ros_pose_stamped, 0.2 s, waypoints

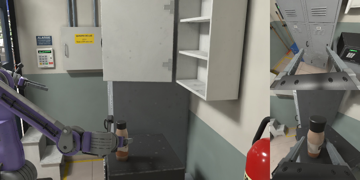R 351 -364 90, 86 34 -38, 36 -93 0, 70. L 393 226 229, 83 -40 -39, -43 -90 2, 80. Camera -381 -962 536, 79 57 -24, 58 -81 0
right_pose: {position: {x: 0.3505, y: -0.3639, z: 0.0901}, orientation: {x: -0.815, y: -0.155, z: -0.549, w: 0.102}}
right_gripper: {position: 0.0700}
left_pose: {position: {x: 0.3930, y: 0.2258, z: 0.2290}, orientation: {x: 0.815, y: -0.180, z: 0.536, w: 0.128}}
left_gripper: {position: 0.0800}

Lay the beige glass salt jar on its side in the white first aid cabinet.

right_pose: {position: {x: 0.3512, y: -0.3644, z: 0.0897}, orientation: {x: -0.815, y: -0.154, z: -0.549, w: 0.101}}
left_pose: {position: {x: 0.3929, y: 0.2258, z: 0.2291}, orientation: {x: 0.815, y: -0.180, z: 0.536, w: 0.128}}
